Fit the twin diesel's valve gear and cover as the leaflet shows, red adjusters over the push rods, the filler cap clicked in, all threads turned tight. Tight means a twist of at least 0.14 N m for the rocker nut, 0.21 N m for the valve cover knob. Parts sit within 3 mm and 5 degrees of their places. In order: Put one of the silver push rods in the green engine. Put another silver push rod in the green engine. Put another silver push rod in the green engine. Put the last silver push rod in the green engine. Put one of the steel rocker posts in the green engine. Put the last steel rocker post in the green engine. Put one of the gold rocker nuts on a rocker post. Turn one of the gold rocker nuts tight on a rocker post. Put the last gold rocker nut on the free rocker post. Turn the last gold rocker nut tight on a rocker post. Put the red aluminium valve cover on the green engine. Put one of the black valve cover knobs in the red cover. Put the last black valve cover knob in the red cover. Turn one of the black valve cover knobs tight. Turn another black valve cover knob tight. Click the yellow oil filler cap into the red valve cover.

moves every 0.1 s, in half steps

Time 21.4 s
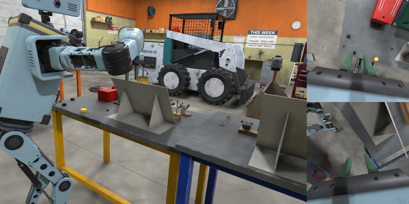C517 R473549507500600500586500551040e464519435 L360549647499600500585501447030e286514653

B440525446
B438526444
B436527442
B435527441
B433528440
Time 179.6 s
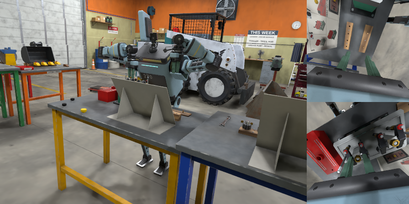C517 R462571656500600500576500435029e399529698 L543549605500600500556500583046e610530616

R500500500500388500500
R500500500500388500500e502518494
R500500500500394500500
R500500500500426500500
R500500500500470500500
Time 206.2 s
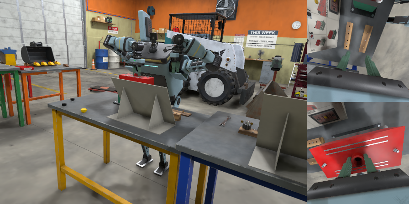C517 R473565649500600500417500556036e414506697 L543549605500600500556500583046e610530616

R501504503500500500522
hold
hold
hold
R498498499
R498486499
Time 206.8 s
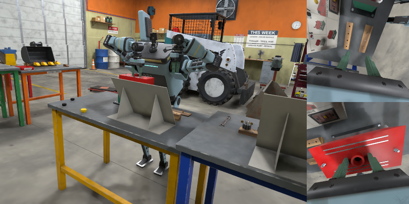C517 R473565649500600500417500556058e413506697 L543549605500600500556500583046e610530616

R500468500
R500458500
R501458498
R500474500
R500490500
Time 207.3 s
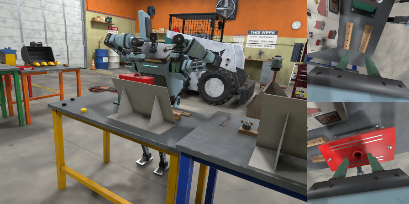C517 R474556649500600500417500556058e414503699 L543549605500600500556500583046e610530616

R500498500
hold
hold
B500497500
B500491500
B501484500
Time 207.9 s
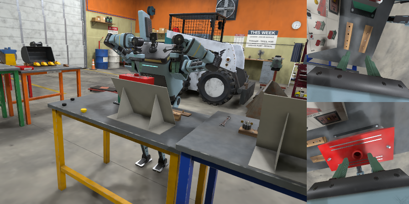C517 R473556649500600500417500556058e413503700 L542549605500600500556500583046e609530617

B501478500
B501472500
B500469500
B500467500
B500467500
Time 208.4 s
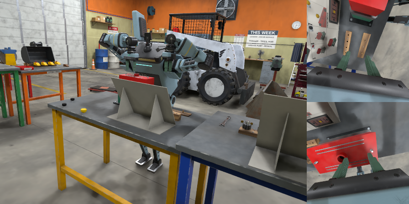C517 R460556658500600500417500556058e401503708 L529549614500600500556500583046e596530625

B501468500
B501472500
B500477499
B500482499
B500489500
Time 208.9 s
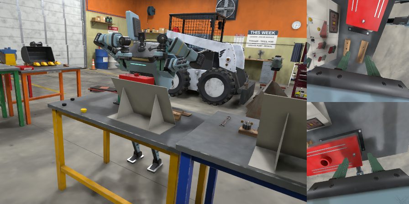C517 R447556666500600500417500556058e389503716 L516549621500600500556500583046e584530633

hold
B500499500
hold
B500498500
B500496500
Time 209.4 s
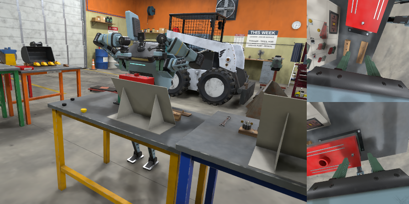C517 R447556666500600500417500556058e388503716 L516549622500600500556500583046e583530633

B500495500
B500495500
B500494500
B500493500
B500492500
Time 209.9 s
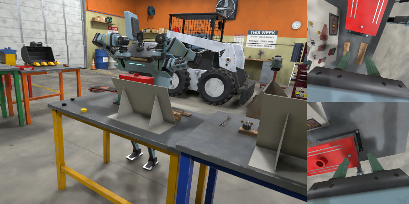C517 R444556668500600500417500556058e385503718 L513549624500600500556500583046e580530635

B500492500
B501492500
B501491500
B500490500
B500490500
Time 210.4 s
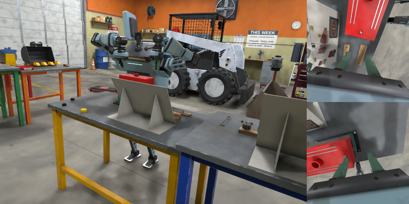C517 R440556670500600500417500556058e381503721 L509549626500600500556500583046e576530638

B500490500
B500489500
B500489500
B500489500
B500489500
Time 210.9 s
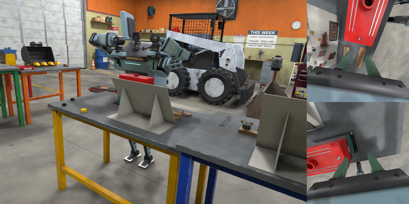C517 R435556674500600500417500556058e376503724 L504549630500600500556500583046e571530641

B500489500
B500490500
B500490500
B501490500
B501491500
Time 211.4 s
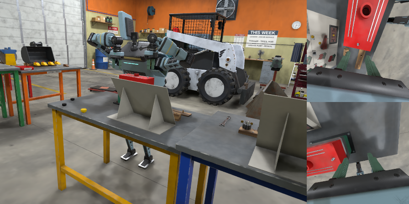C517 R430556677500600500417500556058e371503727 L499549633500600500556500583046e567530644

B500491500
B500491500
B500492500
B500493500
B500494500
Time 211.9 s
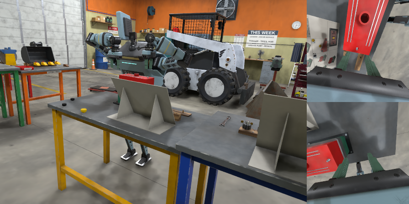C517 R426556679500600500417500556058e368503729 L495549635500600500556500583046e563530646

B500495500
B500495500
B500496500
B500497500
hold
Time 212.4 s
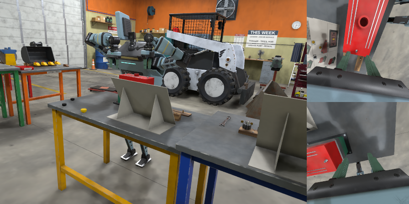C517 R424556681500600500417500556058e366503731 L493549636500600500556500583046e561530648

hold
hold
hold
hold
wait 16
B498498494
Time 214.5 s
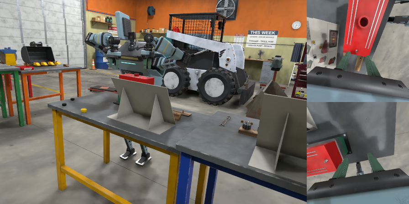C517 R424556681500600500417500556058e366503731 L493549636500600500556500583046e561530648

B496495482
B493491469
B490488457
B487485447
B484482438
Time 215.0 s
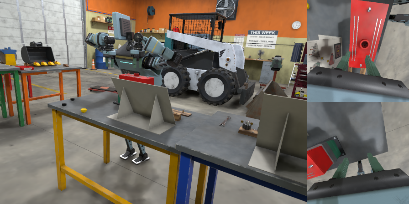C517 R410556697500600500427500568058e360503751 L472549642500600500568500573046e544530644

B482480432
B481479427
B481479423
B481479423
B481479425
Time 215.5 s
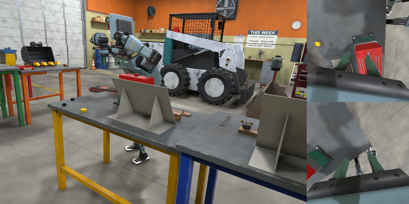C517 R391556732500600500448500586058e358503797 L435549663500600500586500552046e505530644

B482480429
B483482435
B485484442
B488487452
B492490464
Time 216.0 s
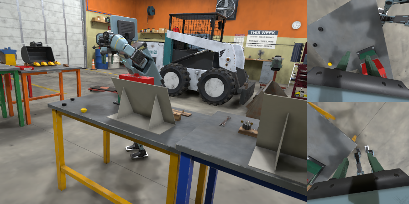C517 R384556762500600499468501595058e367503835 L412549685500600500595500532046e474530652

B495493475
B497496488
hold
hold
hold
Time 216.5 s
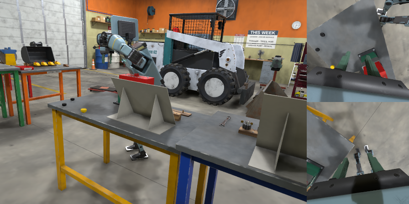C517 R383556766500600500471500596058e369503842 L409549688500600500596500529046e468530655

hold
hold
hold
hold
L474516489500498500506
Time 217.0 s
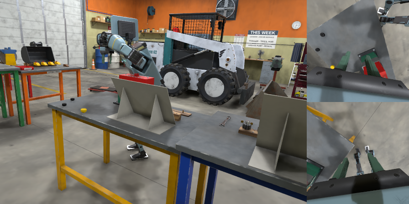C517 R383556766500600500471500596058e369503842 L408549688500600500596500529047e468530655

L445534476
L423550466500496500500
L410556460500494500500
L406560458500494500500e448504509
L404560460498496499500
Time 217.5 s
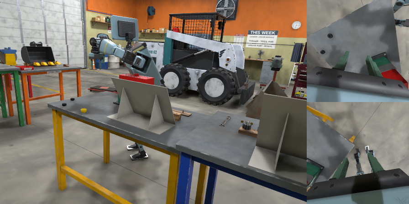C517 R383556766500600500471500596058e369503842 L386563679501600501594499533052e457532656

L405560458497496501500
L405562458499494502500
L405560458499494502500
L404560460497494501500
L411562462e428516536
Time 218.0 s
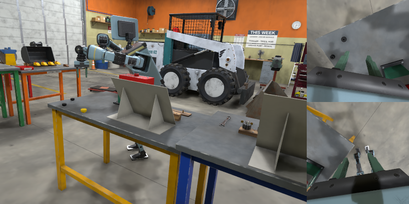C517 R383556766500600500471500596058e369503842 L360579668501600500593499538052e438536662

L421568466499496502500e430518537
L440582472499496502500e444528531
L458598481
L470606487
L476612489499498502500
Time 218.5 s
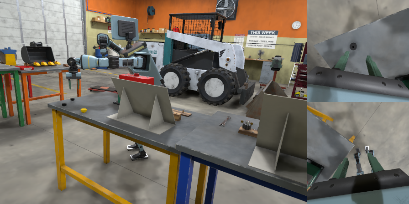C517 R383556766500600500471500596058e369503842 L347604662500600500592499540052e424545670

L480594491
L485570495
L492538497
hold
hold
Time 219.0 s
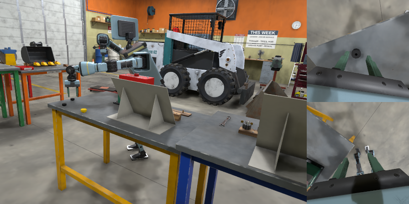C517 R383556767500600500471500596058e369503842 L344616661500600500591500541052e420553674

hold
L495510496500510500500
L492522493501518498500
L495534496501514498500
L498534499
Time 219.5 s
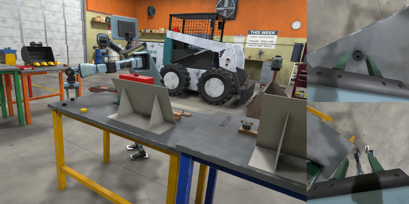C517 R383556767500600500471500596058e369503842 L343622660501600500595499532052e417555676

L500524500
hold
hold
hold
R500500500500500500494 L501500498500500500460
L501500498500500500460
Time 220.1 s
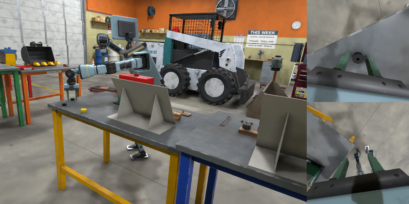C517 R383556767500600500471500596055e369503842 L343623660500600500595500532042e417557677

L500500500500500500460
L500500500500500500469
hold
hold
R488506515 L502480501
R468514542 L505446504e515466482
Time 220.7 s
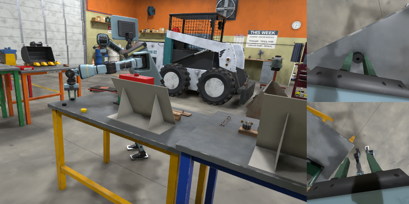C517 R382557768500600500471500596052e369503844 L343622660500600500595499532030e417556677

R448522569 L513412507e523448472
R433530589 L522390510e532440469
R426532597 L528380512500498500500
R426534597 L531384515
R426534597e498534595 L544392520
